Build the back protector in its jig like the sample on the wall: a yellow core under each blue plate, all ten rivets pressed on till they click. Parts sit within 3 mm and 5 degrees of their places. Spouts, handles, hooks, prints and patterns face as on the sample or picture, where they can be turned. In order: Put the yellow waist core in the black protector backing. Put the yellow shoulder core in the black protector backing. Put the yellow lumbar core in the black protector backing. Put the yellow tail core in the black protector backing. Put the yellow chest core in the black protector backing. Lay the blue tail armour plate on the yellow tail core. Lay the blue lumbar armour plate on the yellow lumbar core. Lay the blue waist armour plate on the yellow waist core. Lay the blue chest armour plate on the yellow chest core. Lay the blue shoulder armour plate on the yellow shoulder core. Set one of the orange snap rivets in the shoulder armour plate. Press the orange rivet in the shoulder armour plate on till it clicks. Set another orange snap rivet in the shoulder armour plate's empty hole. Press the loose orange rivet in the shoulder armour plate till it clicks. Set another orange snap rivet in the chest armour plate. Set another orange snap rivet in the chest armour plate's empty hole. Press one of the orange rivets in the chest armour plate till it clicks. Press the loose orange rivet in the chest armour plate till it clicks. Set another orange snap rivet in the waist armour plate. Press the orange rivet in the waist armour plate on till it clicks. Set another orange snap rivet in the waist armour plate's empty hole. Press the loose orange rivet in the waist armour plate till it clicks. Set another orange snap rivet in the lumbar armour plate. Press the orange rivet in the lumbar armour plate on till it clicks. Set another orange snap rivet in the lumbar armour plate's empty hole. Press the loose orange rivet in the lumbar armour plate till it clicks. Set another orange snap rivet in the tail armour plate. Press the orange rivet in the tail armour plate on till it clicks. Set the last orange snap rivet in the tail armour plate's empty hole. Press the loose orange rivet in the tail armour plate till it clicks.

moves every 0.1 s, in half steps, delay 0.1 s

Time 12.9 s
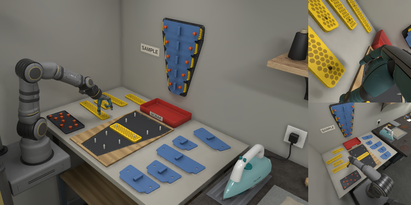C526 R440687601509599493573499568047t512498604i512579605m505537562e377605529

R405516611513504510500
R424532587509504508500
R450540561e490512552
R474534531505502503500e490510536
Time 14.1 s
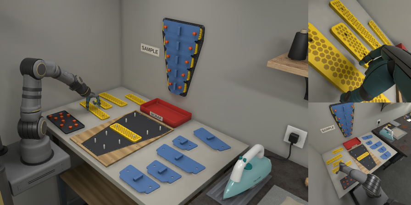C526 R421696624501600501575499566043t512501604i512576605m505537562e376608543

Rt500505500i500494500
Rt500505500i500494500
Rt500502500i500497500
Rt501508500i501493500m500500499
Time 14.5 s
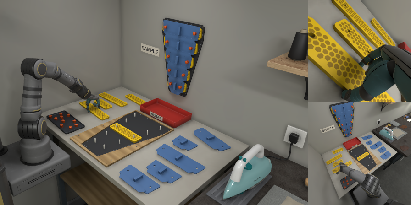C526 R421699624501600501575499566036t512505604i512571605m505537562e376609545

R503500499t501513500i501488499m500500497
R503494499t501515500i501486499
R504476500t501517499i501485499m500500497
R511454497m500500497
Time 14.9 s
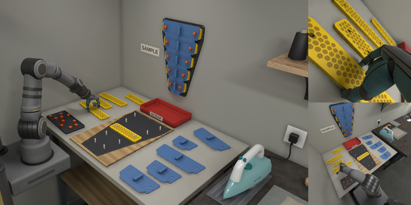C526 R421699624501600501575499566035t513506604i512570605m505537559e376609544

R541432483
R578426467500498500500m500500497
R618440452
R642462443500496500500
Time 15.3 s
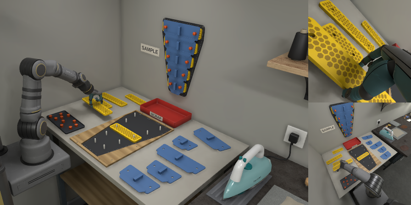C526 R428689621501600501575499566034t513507604i512570605m505537556e377607539

R655484437500496500500t500515499m500500498
R661494434498494499500
R664500433
R661500434501494498500
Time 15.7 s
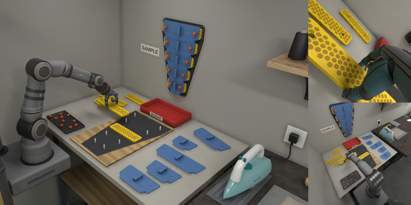C526 R453685611501600501573499568034t512507604i512570605m505537554e383608539

R661500434
R660500433501494498500
R659500434
R652504437500496500500
